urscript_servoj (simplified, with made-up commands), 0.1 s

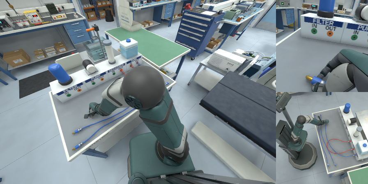R joints -56 23 128 -18 47, 333 466 14, -19 51 -84, 94 34 0, 3, tips 16 33 124, 16 58 125, 7 44 64. Torso joints 537. Base. Camera 14 164 632, 61 -7 -79, -12 -99 0
servoj([-0.9766, 0.3943, 2.2279, -0.3189, 0.8259])
rq_move(247)
set_thumb([0.016, 0.033, 0.124])
set_index([0.016, 0.058, 0.125])
set_middle([0.007, 0.044, 0.064])
set_torso([0.537])
set_base([0.000, 0.000, 0.0000])

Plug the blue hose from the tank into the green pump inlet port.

servoj([-0.9632, 0.3547, 2.2052, -0.2320, 0.9038])
rq_move(255)
set_thumb([0.019, 0.066, 0.108])
set_index([0.022, 0.025, 0.107])
set_middle([0.007, 0.044, 0.063])
set_base([0.000, 0.000, 0.0001])
